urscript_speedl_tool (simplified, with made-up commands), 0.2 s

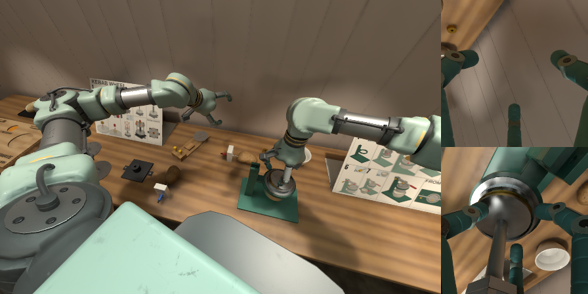R 203 483 310, -1 100 -3, 17 3 99, 63, tips 0 -42 147, 32 17 147, -33 22 147. L -7 400 558, 48 65 59, -78 1 62, 92, tips 0 54 147, 47 -27 147, -47 -27 147. Base. Head 30 49. Camera 683, 0 75 66, 100 0 0

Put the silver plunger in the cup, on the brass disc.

right: speedl(in_tool([0.002, 0.002, -0.009, 0.00, 0.00, 0.00]), a=5)
right: rq_move(118)
right: set_thumb([0.000, 0.000, 0.000])
right: set_index([0.008, 0.009, 0.000])
right: set_middle([0.015, -0.018, 0.005])
left: speedl(in_tool([0.001, 0.002, 0.000, 0.00, 0.00, 0.00]), a=5)
left: rq_move(88)
left: set_thumb([0.000, 0.000, 0.000])
left: set_index([0.000, 0.000, 0.000])
left: set_middle([0.000, 0.000, 0.000])
set_base([0.000, 0.000, 0.00])
set_head([0.00, 0.00])
